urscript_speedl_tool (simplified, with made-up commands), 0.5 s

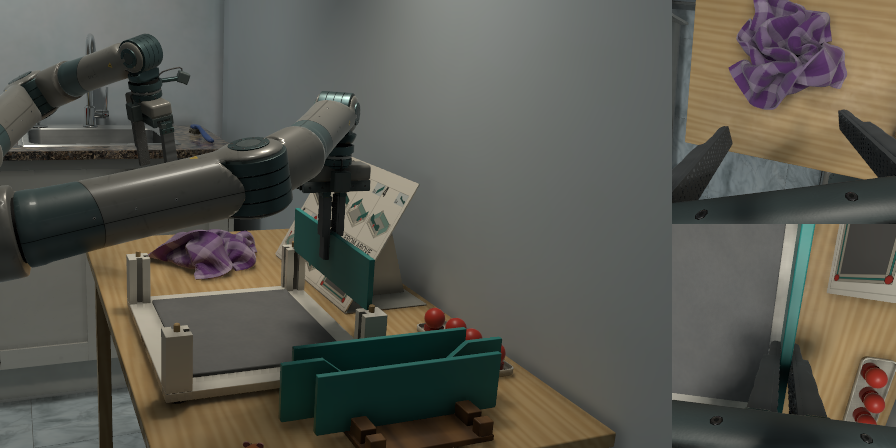R 9 406 1378, 0 100 0, 92 0 38, 10. L -378 327 1692, 8 97 23, 62 13 -77, 128. Base. Camera 565, 1 25 97, 100 -5 0

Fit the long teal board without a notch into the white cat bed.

right: speedl(in_tool([0.000, -0.001, 0.009, 0.00, 0.00, 0.00]), a=5)
right: rq_move(255)
left: speedl(in_tool([0.000, 0.000, 0.000, 0.00, 0.00, 0.00]), a=5)
left: rq_move(0)
set_base([0.000, 0.000, 0.000])
